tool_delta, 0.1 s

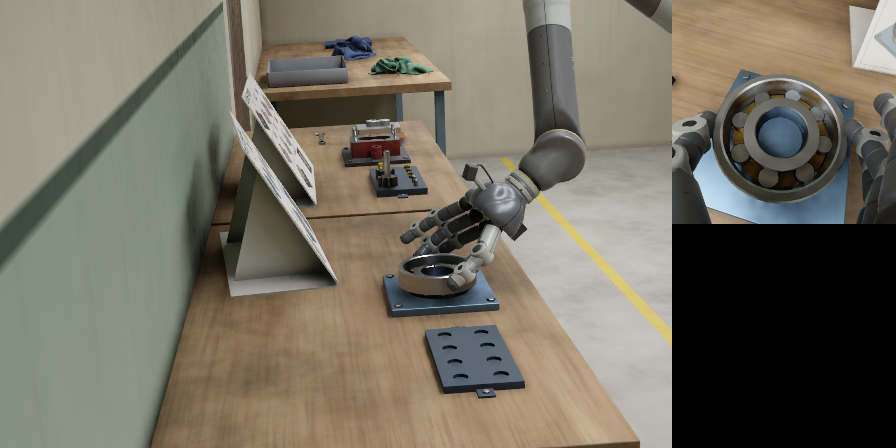R 145 554 1688, -77 61 -20, -28 -4 96, 125, tips 0 -77 177, 30 94 176, 0 71 179, -30 95 176. Base. Camera 612, -2 27 96, 100 6 0

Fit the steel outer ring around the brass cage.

R497500501500500500485t500536501i500500500m500447494r500500500 B500500500
